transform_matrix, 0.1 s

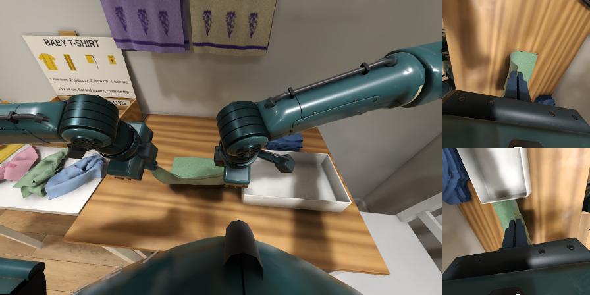R 372 -5 951, 37 0 -93, -93 0 -37, 2. L 370 209 953, 38 0 -93, 93 0 38, 2. Base. Head 5 45. Camera 110 7 1292, 70 6 -71, 9 -100 0
right matrix: -0.003 -0.929 0.370 0.372 -1.000 0.002 -0.003 -0.005 0.002 -0.370 -0.929 0.951; gripper: 0.002
left matrix: 0.001 0.926 0.377 0.370 1.000 -0.001 0.000 0.209 0.000 0.377 -0.926 0.953; gripper: 0.002
base: 0.000 0.000 0.000
head: 0.088 0.786

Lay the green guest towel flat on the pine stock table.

right matrix: -0.003 -0.949 0.316 0.348 -1.000 0.001 -0.005 -0.005 0.004 -0.316 -0.949 0.922; gripper: 0.000
left matrix: 0.000 0.946 0.323 0.347 1.000 0.000 -0.002 0.209 -0.002 0.323 -0.946 0.923; gripper: 0.000
